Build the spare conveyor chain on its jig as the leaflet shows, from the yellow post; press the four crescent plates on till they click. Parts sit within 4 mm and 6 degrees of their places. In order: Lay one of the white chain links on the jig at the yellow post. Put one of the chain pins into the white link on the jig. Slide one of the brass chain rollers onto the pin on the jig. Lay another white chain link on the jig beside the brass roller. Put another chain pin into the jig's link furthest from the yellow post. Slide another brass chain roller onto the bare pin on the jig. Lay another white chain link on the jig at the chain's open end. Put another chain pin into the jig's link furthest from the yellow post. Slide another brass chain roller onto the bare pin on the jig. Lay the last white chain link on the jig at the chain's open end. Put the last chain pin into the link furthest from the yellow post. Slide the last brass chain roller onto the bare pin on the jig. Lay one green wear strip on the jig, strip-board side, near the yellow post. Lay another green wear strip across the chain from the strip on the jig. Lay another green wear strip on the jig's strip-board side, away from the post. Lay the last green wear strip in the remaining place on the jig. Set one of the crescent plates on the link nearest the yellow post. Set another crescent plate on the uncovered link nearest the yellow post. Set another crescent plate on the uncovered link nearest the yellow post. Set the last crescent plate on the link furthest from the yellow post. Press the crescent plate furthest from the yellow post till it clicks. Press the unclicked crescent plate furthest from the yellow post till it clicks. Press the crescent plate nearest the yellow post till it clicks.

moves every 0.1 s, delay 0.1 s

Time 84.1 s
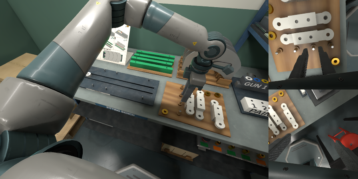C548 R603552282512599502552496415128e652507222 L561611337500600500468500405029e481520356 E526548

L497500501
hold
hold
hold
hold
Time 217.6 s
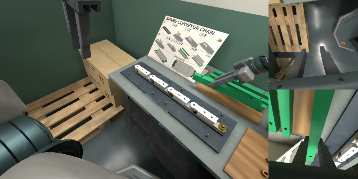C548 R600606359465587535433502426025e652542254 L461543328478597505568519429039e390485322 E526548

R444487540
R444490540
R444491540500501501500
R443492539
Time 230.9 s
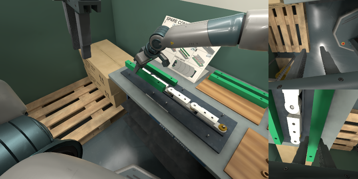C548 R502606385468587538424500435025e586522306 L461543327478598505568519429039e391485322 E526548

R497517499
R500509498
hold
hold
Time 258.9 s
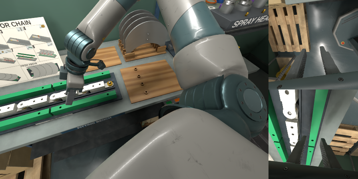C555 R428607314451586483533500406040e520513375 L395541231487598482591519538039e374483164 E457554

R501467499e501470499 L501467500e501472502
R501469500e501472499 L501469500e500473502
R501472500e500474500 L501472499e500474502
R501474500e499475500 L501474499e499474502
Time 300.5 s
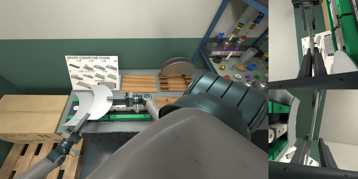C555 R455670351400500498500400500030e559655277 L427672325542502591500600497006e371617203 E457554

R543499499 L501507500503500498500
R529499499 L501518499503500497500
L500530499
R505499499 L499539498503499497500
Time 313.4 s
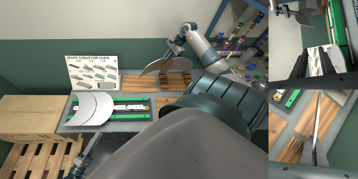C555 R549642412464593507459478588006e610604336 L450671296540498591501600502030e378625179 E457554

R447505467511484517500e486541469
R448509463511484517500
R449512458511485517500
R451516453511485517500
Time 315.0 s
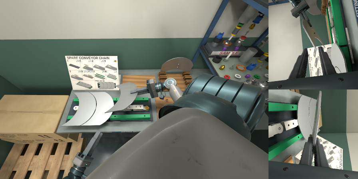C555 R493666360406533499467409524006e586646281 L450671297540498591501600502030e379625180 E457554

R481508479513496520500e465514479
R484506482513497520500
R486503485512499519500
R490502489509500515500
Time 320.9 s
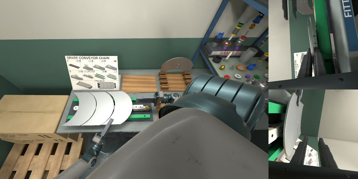C555 R503670351400500498500400501030e579649271 L461694325541500591504600498006e397639211 E457554

hold
L501498499505499498500
L502500499
L502501499505499497500
L500501499
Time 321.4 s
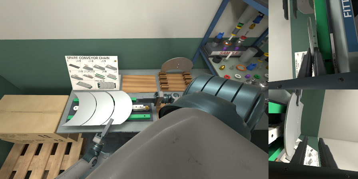C555 R503670351400500498500400501030e579649271 L461695325540498592505600500006e398640211 E457554

L497499499
L496499499
L496499499503500500500
L497500498503500501500
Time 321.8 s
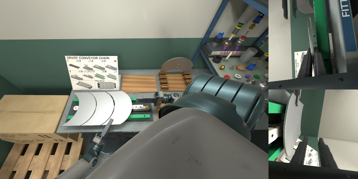C555 R503670351400500498500400501030e579649271 L460696325540497592506600500006e399640212 E457554

L499500498503500502500
L500500498503500502500
L501501499503500502500e504501506
L501502499e504501507
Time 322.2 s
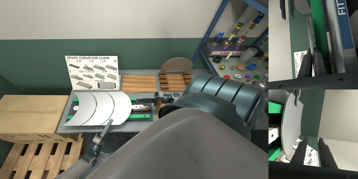C555 R503670351400500498500400501030e579649271 L460697325540499592502600500006e399640212 E457554

L500500499503500500500e504501507
hold
hold
hold
hold
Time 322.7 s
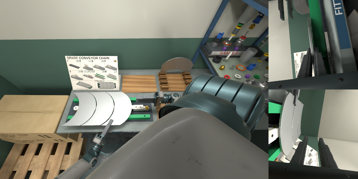C555 R503670351400500498500400501030e578649271 L460698325540499592501600501006e399640213 E457554

L500498499
hold
hold
L500498499502500499524
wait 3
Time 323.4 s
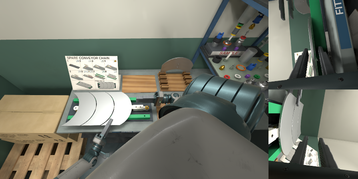C555 R503670352400500498500400501030e578649271 L460698325540497592501600502030e400640213 E457554

R502499502501501499500 L499500496
R506498508503502495500 L497499491
R513497519505504488500 L493499481
R522495533508507480500 L488499471
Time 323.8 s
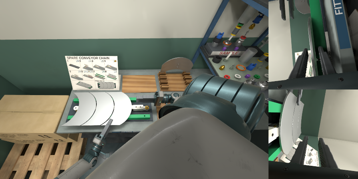C555 R504670352400501499499400500030e579649271 L460698325540497592502600503030e400640213 E457554

R531493547508511472500e534485514 L486499463
R539491557507515467500e538481518 L488497460
R544489563504520465500e538479523 L499490462
R549486566500523465500e536478529 L513480467
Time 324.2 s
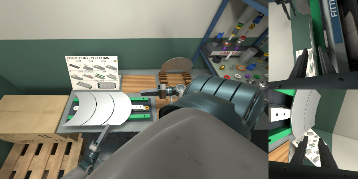C555 R512669366405529510470405493030e589644276 L456698314540497592501600503030e395639204 E457554

R551484567495527469500e530480535 L527469472
R554482567491530473500e522482542 L536462475501499499500
R555481565487533478500e514483549 L542459478
R555480562484535482500e508483555 L546458482
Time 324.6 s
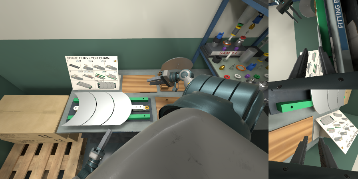C555 R529664389429562532437423510030e600637287 L462690304539497592501600503030e393638193 E457554

R555480558481536486500e504480562 L546460486
R556480554478535489500e502476567 L544463489500501501500
R556480550475534492500 L536469491e517508482
R555479547473533494500 L526476493500502501500
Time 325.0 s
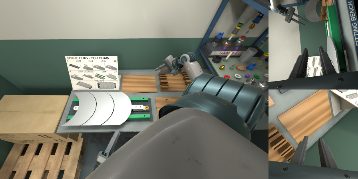C555 R547658409457581540437441550030e602631306 L477677299539497592502600503030e398641182 E457554

R554478545472533495500 L515485495
R554477545471532495500
R554478543473530494500 L503497498
R553481540477527493500
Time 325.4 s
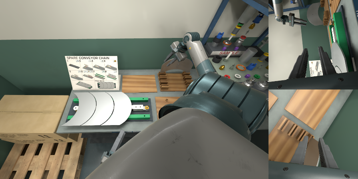C555 R565652426474594524460467586030e602616332 L484670297540498592501600502030e401642179 E457554

R551485537481525492500e490437558
R549492531485521491500e487443549
R547497526489517490500e485449541
R543502520492512489500e482459532
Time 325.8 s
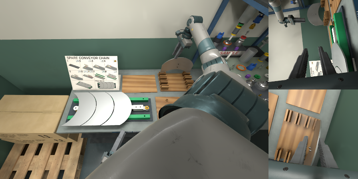C555 R583647439486599505487494599030e598595352 L484670297540497591501600502030e402642178 E457554

R536504515495508490500e482470525
R526504510497504491500
R514503504
R506501501
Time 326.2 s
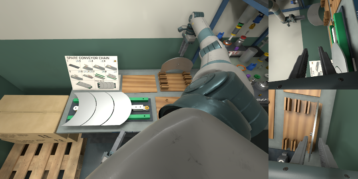C555 R596648445497600497499503600030e593583362 L484670297540497591501600502030e401642178 E457554

R501500499501500499500
hold
hold
hold
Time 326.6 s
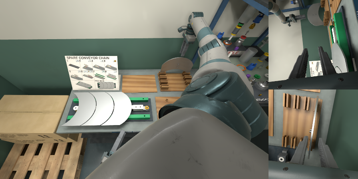C555 R598649446500600497499503600030e592583363 L484670297540497591501600502030e401642178 E457554

hold
hold
R499498498 L500501499
hold
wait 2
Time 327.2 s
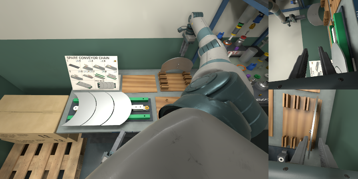C555 R597649446500600497499503600030e592583363 L484671297540497591501600502030e401642179 E457554

R499503496502500500500
R499509493503500500500
R499519492503500500500
R500528493503500500500
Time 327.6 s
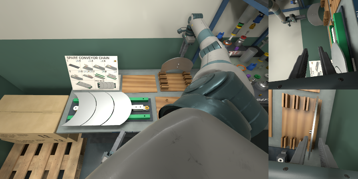C555 R597651445500600499499501600030e594584361 L484671297540497591501600502030e402642179 E457554

R499535495
R499537497
R499531499
R500522499
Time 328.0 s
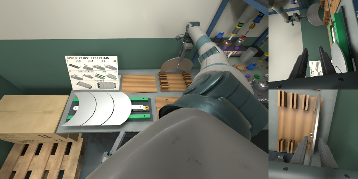C555 R597662444500600501499499600030e594590358 L484671297540497591501600502030e401642179 E457554

R500511498
hold
hold
hold
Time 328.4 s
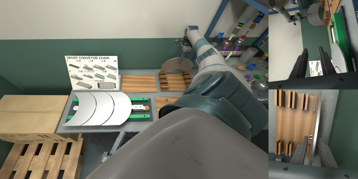C555 R597667444500600501499499600030e592591359 L484671297540497591501600502030e401642179 E457554

hold
R500498499500500500470
hold
hold
hold
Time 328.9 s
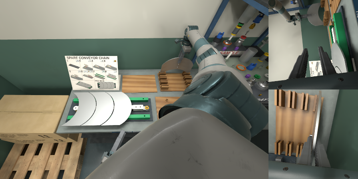C555 R597667444500600501499499600006e592591359 L484671297540497591501600502030e401642179 E457554

R500496498
R500492498
R500486498
R500479499
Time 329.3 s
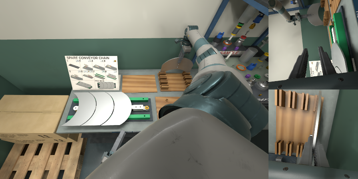C555 R597667444500600500499500600006e592591359 L484671297540497591501600502030e401642179 E457554

R499474498 L499499498
R499470498
R500470498e504493500
R501471498e503493501
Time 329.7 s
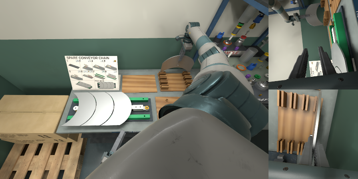C555 R596661444500600500499500600006e595589358 L484671297540497591501600502030e401642178 E457554

R500475498e502494501
R500479498e502493501
R500483498e501494501
Re500496501
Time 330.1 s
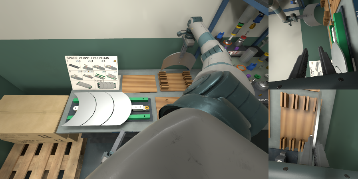C555 R597653444500600501499499600006e596587358 L484671297540497591501600502030e401642178 E457554

hold
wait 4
R500495497
hold
hold
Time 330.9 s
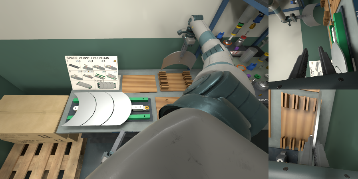C555 R597651444500600501499499600006e597586358 L484671297540497591501600502030e401642178 E457554

hold
R494494497502498501500
R486491496504497503500
R469487494508493506500
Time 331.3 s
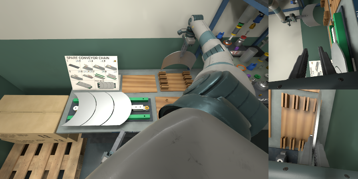C555 R596651444499600502498498600006e597586357 L484671297540497591501600502030e401642178 E457554

R454485490510490508500
R442487486512486510500
R436490483513484511500e509531474
R437495481514483513500
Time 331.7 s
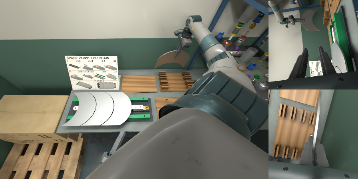C555 R581647441490599513487486598006e603591351 L484671297540497591501600502030e401642179 E457554

R440499480514484513500
R447501478514484514500
R451503476514485514500
R457505473515485514500
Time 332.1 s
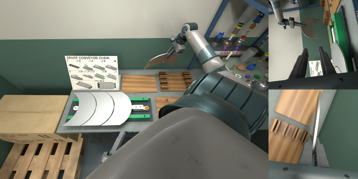C555 R561648435472593525472467590006e605604341 L484671297540497591501600502030e401642179 E457554

R460507468515485515500
R464509461514485515500
R466510454513485516500e493542448
R467512448512485516500
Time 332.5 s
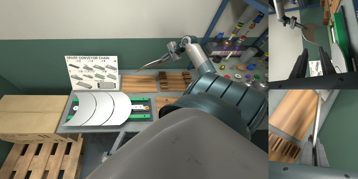C555 R548651425452581533464448577006e605617326 L484671297540497591501600502030e401642179 E457554

R468513443511484516500
R470514439511484516500
R473514436511484516500
R475514436511484516500
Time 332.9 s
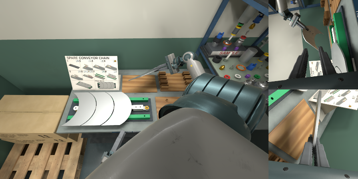C555 R537657406432566531462432562006e603630307 L484671297540497591501600502030e401642179 E457554

R477514437511484516500e484524444
R479514441512484516500
R481514443512484516500
R482513447513484516500
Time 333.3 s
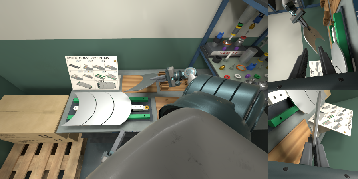C555 R530662386416549524465418545006e598638288 L484671298540497591501600502030e401642179 E457554

R483512450513485516500
R484510453513486516500
R485509456514486516500e477512480
R487507459514487517500e476511485
